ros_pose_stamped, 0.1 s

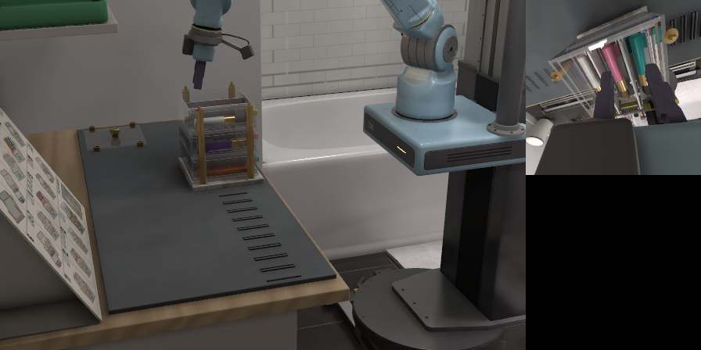R 671 140 217, 20 -3 -98, -15 -99 0, 34. Base. Camera 968 1672 665, -25 -89 -39, -96 28 -1
pose: {position: {x: 0.6714, y: 0.1402, z: 0.2174}, orientation: {x: 0.992, y: -0.074, z: 0.099, w: 0.006}}
gripper: {position: 0.0336}
base: {forward: 0.0000, left: 0.0000, turn_left: 0.000}

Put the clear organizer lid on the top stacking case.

pose: {position: {x: 0.6727, y: 0.1074, z: 0.2241}, orientation: {x: 0.976, y: -0.208, z: 0.062, w: 0.011}}
gripper: {position: 0.0363}
base: {forward: 0.0000, left: 0.0002, turn_left: 0.000}
